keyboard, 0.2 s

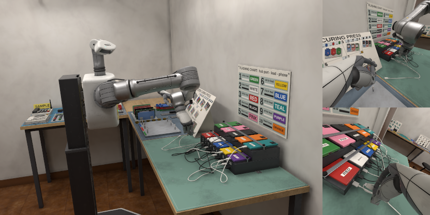R 142 551 1514, 12 98 13, 23 10 -97, 0, tips 18 43 122, 20 58 124, 7 48 71, -11 45 63. L 18 465 1834, -16 82 -54, -96 0 29, 0, tips 27 -86 102, 31 -119 131, 6 -43 70, -10 -41 63. Base. Camera 633, -1 24 97, 100 5 0

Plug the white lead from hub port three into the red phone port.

R> d24 f10 s4 i1 e2
